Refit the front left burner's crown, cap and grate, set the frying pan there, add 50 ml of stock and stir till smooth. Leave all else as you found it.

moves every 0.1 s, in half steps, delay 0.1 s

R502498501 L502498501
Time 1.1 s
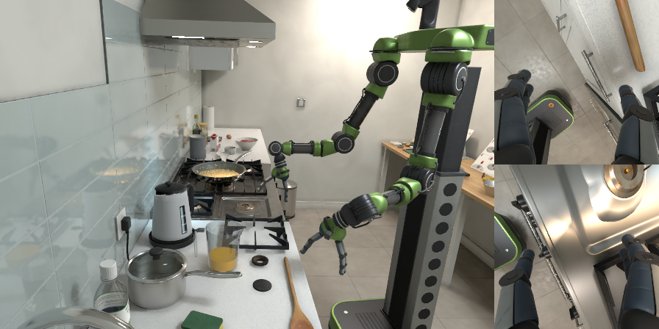C517 R537662664468592478406473523126t500425646i512574647m488574647e624594681 L571662513477597491418485555126t500575645i512426647m488426647e666601561

R504488501499506504500 L504490501498500500500
R506474500497514513500 L506478500494500501500
R511450501493526520500 L511462501491500504500
R515426502488540528500 L515446500487500505500
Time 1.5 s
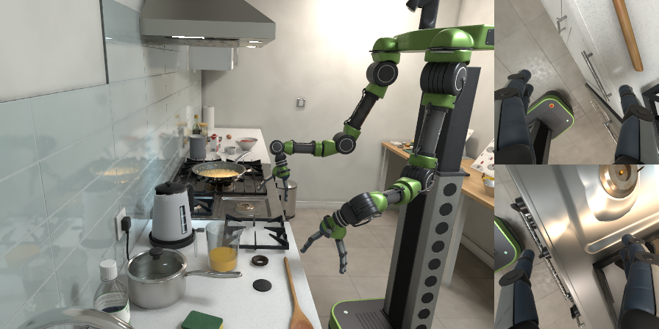C517 R537659664462590479410469529126t500425646i512574647m488574647e629596681 L571659513476596489418486555126t500575645i512426647m488426647e667601563

R521408509484550527500 L519438495483500506500
R525402516480556526500 L524434490479502507500
R529404526476558520500 L529436483477502508500
R531410533473560515500 L532440478475502508500
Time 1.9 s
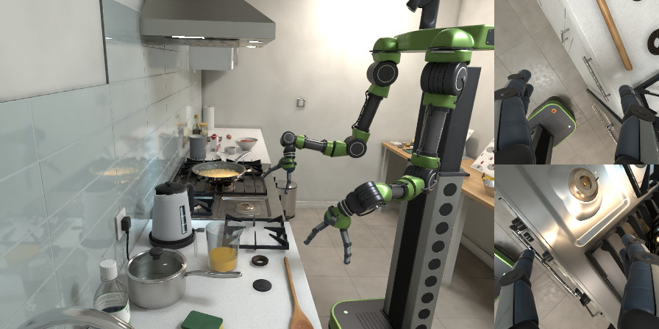C517 R540645666446583484424461553126t500425646i512574647m488574647e641600681 L574650512473594481419488557126t500575645i512426647m488426647e671602565

R532414544470560512500 L532444473473500509500
R533418548467560508500 L536446470473500509500
R533420551467558506500 L536446470473500509500
R533420551464558503500 L537448468473502509500
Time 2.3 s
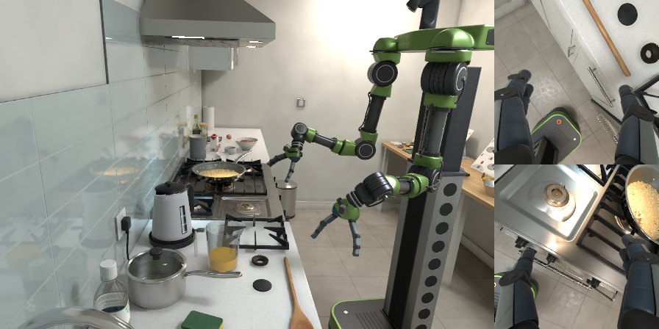C517 R545630674436577491453470583126t500425646i512574647m488574647e655602682 L580640506468588466419493559126t500575645i512426647m488426647e677602571

R533420551464556503500 L537448468473502509500
R533422551461556501500 L537448468474502511500
R530428546463550501500 L536452470478500510500
R527438541468542502500 L529460476479500507500
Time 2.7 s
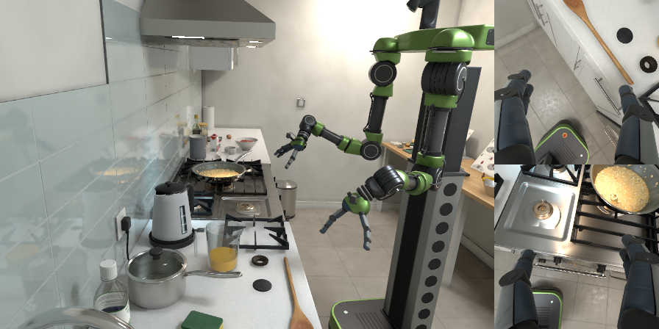C517 R549619681434575495478487597126t500425646i512574647m488574647e661602681 L585633502463582455420497560126t500575645i512426647m488426647e681602574

R519456528478528501500 L522472482
R511474518486516501500 L512482491490500502500
R504488509494508500500 L507490494
hold
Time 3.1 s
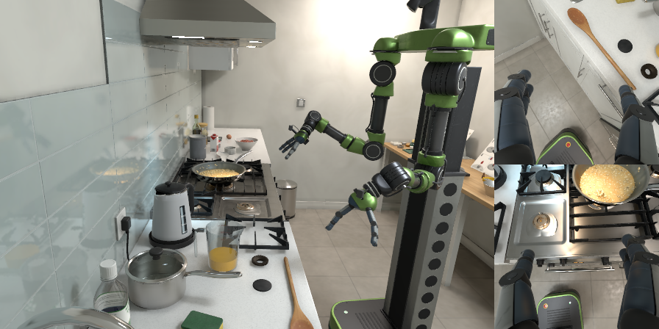C517 R552612686433574496493500600126t500425646i512574647m488574647e664602680 L588628499461577449420500560126t500575645i512426647m488426647e683602576

hold
hold
hold
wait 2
R504498501 L504498501
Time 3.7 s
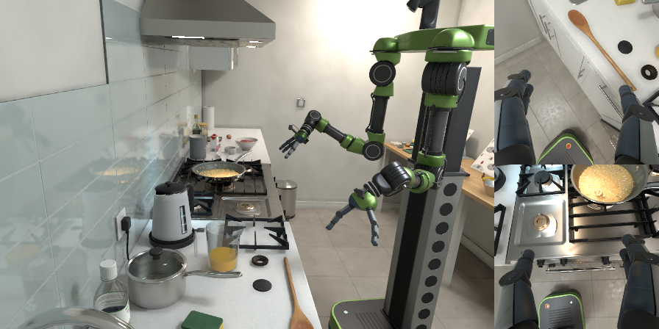C517 R552612686433575496495500600126t500425646i512574647m488574647e664602680 L588628498461577449420500560126t500575645i512426647m488426647e683602576

hold
hold
R504498499
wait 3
B503499499
B512495496
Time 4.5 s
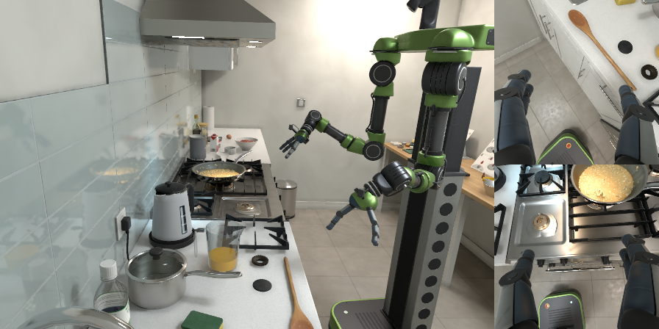C517 R552612686433575496494500600126t500425646i512574647m488574647e664602680 L588628498461577449420500560126t500575645i512426647m488426647e684602577

R500500502 B523489493
B534484490
B543480487
B551477484
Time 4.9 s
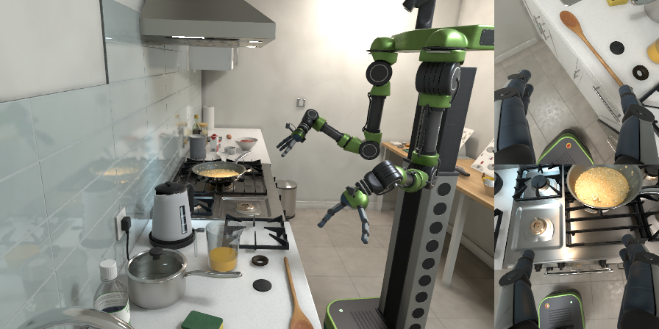C517 R546611691433574498496500600126t500425646i512574647m488574647e656602683 L579627502460576450421499562126t500575645i512426647m488426647e674602579

B554476483
B555475483
B553476483
B549478484
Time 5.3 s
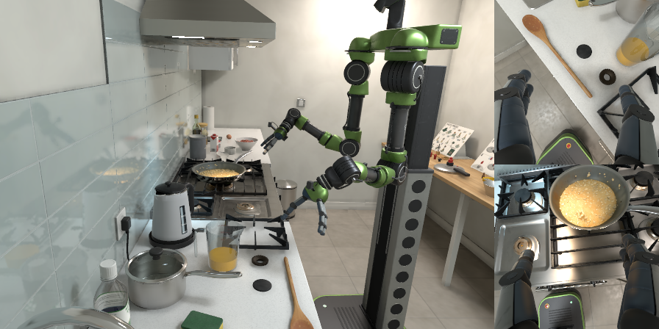C517 R524612706434575501501500600126t500425646i512574647m488574647e636602692 L547628516458577451424500566126t500575645i512426647m488426647e648602587

B542481487
B533485490
B522490493
B510495496
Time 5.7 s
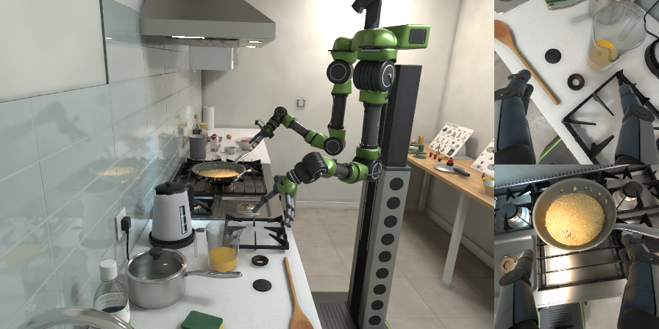C517 R507612719434575503505500600126t500425646i512574647m488574647e618602700 L522628528456577453427501569126t500575645i512426647m488426647e625602596

hold
hold
hold
hold
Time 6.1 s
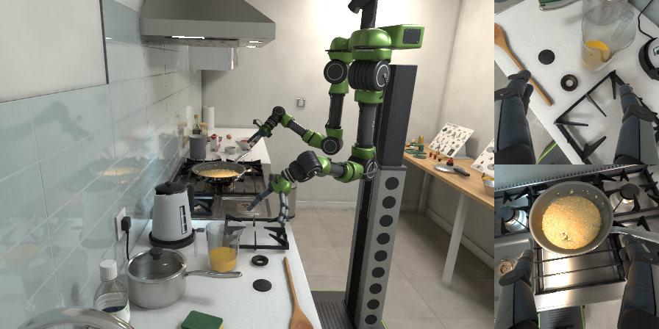C517 R507611720433574504506500600126t500425646i512574647m488574647e617602701 L521627529456577453428500569126t500575645i512426647m488426647e625602596

hold
hold
hold
hold
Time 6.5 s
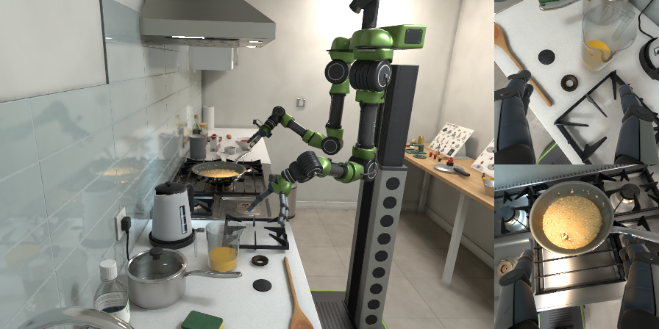C517 R506612720434575504506500600126t500425646i512574647m488574647e617602701 L520628529456577453428500569126t500575645i512426647m488426647e624602596

hold
hold
hold
hold
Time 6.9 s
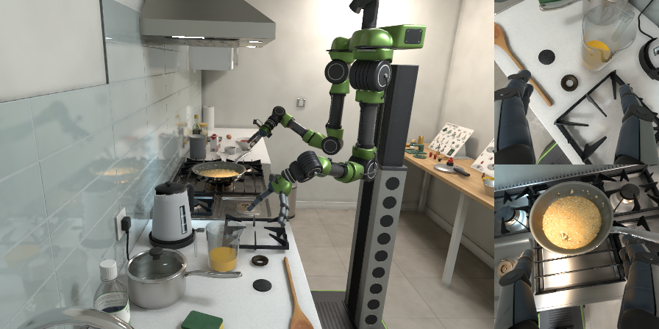C517 R507611720433574504506500600126t500425646i512574647m488574647e617602701 L521628529456577453428500569126t500575645i512426647m488426647e624602596

L499510494509496494500t500497500i500503500m500503500
L497524488517492487500t500489500i500511500m500511500
L495540479530486478500t500488500i500512500m500512500
L491556471538482472500t500489500i500511500m500511500
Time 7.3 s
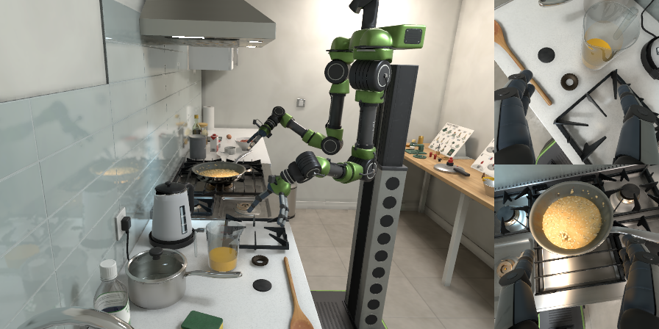C517 R506612720434575504506500600126t500425646i512574647m488574647e617602701 L521629529459579456426500568124t500571646i512430647m488430647e622602595

L487564466545480466500t500489500i500511500m500511500
L487568464547480464500t500489500i500511500m500511500
L487568464549480463500t500489500i500511500m500511500
L487564466547480466500t500498500i500501500m500501500
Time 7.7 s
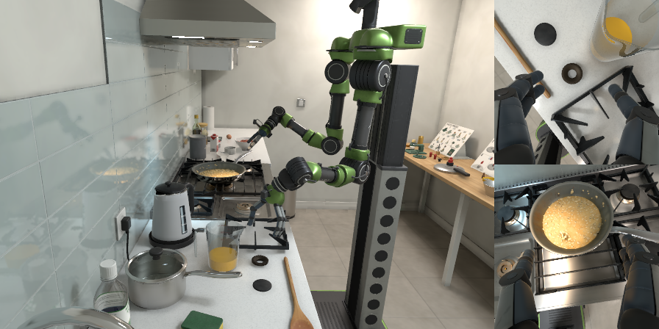C517 R506612720433575504506500600126t500425646i512574647m488574647e617602701 L519640524477593472420498560094t500556646i512445647m488445647e611602585

L490556469542482469500t500490500i500507500m500507500
L494544477533484475500t500500499i500500499m500500499
L498528484521490484500t500491500i500507500m500507500
L500514494512494491500t500501500i500501500m500501500
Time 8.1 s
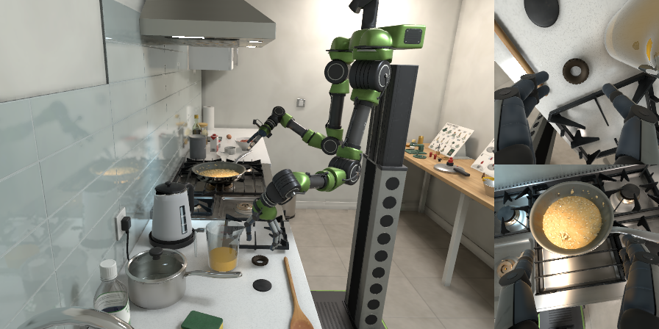C517 R506612720433575504506500600126t500425646i512574647m488574647e617602701 L517651519498600496413500550079t500548646i512452647m488452647e597597571

L500504498
Lt500502500
hold
hold
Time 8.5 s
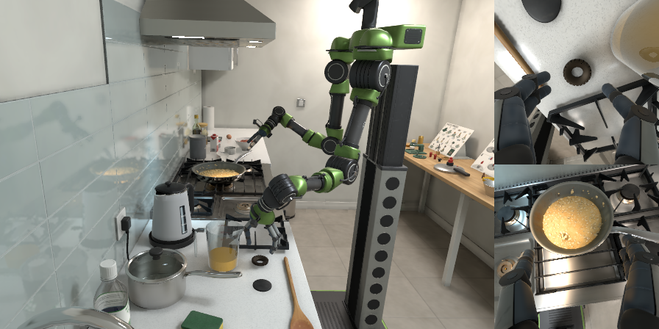C517 R506611720433575504506500600126t500425646i512574647m488574647e617602701 L517652518500600500412500548077t500548646i512453647m488453647e595597569

L502500501
hold
L502506501
L502516501
L503532503
